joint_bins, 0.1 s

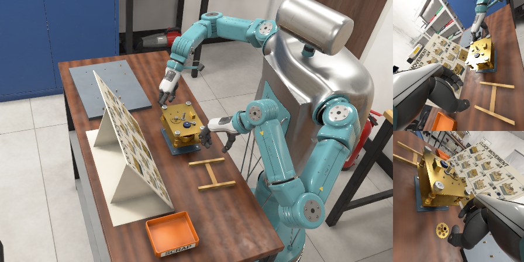R joints 59 64 -54 122 69 -57 8, 471 -207 913, 4 5 -100, 71 70 6, 12, tips 18 27 106, 17 66 108, 7 43 74. L joints 66 43 -35 135 70 -97 31, 415 144 1031, 0 0 -100, -76 65 0, 36, tips 15 -21 124, 24 -72 125, 6 -72 125. Torso joints 264. Base. Camera 839 916 1892, -30 -67 -68, -94 30 12

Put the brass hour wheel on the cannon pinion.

124 127 126 126 124 133 127 33 128 128 128 128 128 128 128 128 128 128 128 128 128 128 128 128 97 128 128 128 128 128 128 128 128 128 128 128 128 128
